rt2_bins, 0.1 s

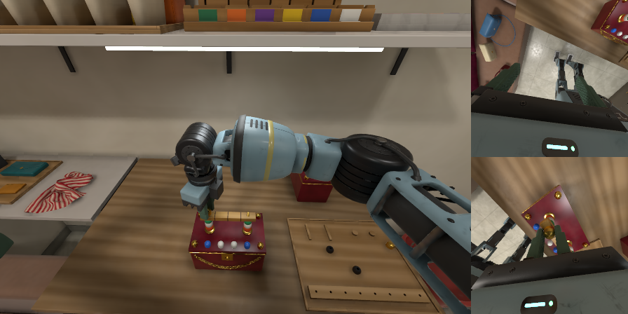R 468 27 996, -1 0 -100, 87 -49 -1, 21. L 289 301 1205, 0 0 -100, 0 -100 0, 110. Base. Head -7 37. Camera 153 -10 1409, 79 -10 -60, -12 -99 0

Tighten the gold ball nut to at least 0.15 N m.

0 128 128 128 128 128 127 254 128 128 128 128 128 128 0 128 128 128 128 128
